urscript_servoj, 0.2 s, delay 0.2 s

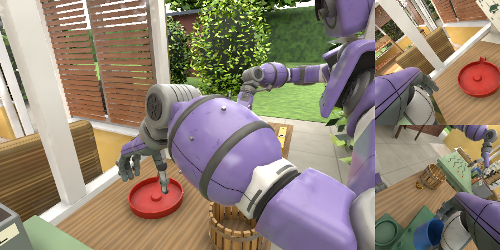R joints 90 69 -61 124 101 -63 -49, 411 -159 187, 17 1 -98, -7 100 0, 50, tips 15 13 125, 24 78 125, 6 78 125, -10 43 56. L joints 44 77 -1 115 74 -70 16, 485 370 242, 1 0 -100, -98 17 -1, 83, tips 15 2 124, 21 -95 125, 4 -97 125, -12 -97 122. Torso joints 374. Base. Camera 207 675 529, 45 -81 -37, -88 -47 -4
servoj([1.5628, 1.1997, -1.0702, 2.1672, 1.7550, -1.0927, -0.8602]) # right
rq_move(123) # right
set_thumb([0.015, 0.013, 0.125]) # right
set_index([0.024, 0.078, 0.125]) # right
set_middle([0.006, 0.078, 0.125]) # right
set_ring([-0.010, 0.043, 0.056]) # right
servoj([0.7612, 1.3481, -0.0096, 2.0049, 1.2890, -1.2288, 0.2769]) # left
rq_move(33) # left
set_thumb([0.015, 0.002, 0.124]) # left
set_index([0.021, -0.095, 0.125]) # left
set_middle([0.004, -0.097, 0.125]) # left
set_ring([-0.012, -0.097, 0.122]) # left
set_torso([0.374])
set_base([0.000, 0.000, 0.0000])

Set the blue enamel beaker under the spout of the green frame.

servoj([1.3678, 1.3295, -1.1350, 2.3358, 1.6744, -0.9346, -0.9920]) # right
rq_move(162) # right
set_thumb([0.015, 0.025, 0.124]) # right
set_index([0.023, 0.071, 0.124]) # right
set_middle([0.006, 0.073, 0.124]) # right
servoj([0.8253, 1.1559, -0.2267, 2.0909, 0.9919, -1.1982, 0.4192]) # left
rq_move(134) # left
set_thumb([0.015, -0.019, 0.124]) # left
set_index([0.021, -0.076, 0.126]) # left
set_middle([0.004, -0.077, 0.125]) # left
set_ring([-0.012, -0.078, 0.122]) # left
